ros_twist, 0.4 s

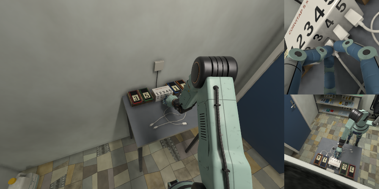R 580 -205 50, 82 -6 -57, -58 -14 -81, 6, tips 0 -6 143, 14 4 146, -12 2 146. Base. Camera 49 184 713, 68 -23 -70, -32 -95 0

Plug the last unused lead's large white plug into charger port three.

twist: {linear: {x: 0.004, y: 0.001, z: 0.001}, angular: {x: -0.02, y: 0.02, z: 0.00}}
gripper: {position: 0.000}
thumb: {thumb_x: 0.000, thumb_y: 0.000, thumb_z: 0.000}
index: {index_x: -0.004, index_y: -0.002, index_z: -0.002}
middle: {middle_x: 0.003, middle_y: 0.000, middle_z: -0.002}
cmd_vel: {linear: {x: 0.000, y: 0.000}, angular: {z: 0.000}}
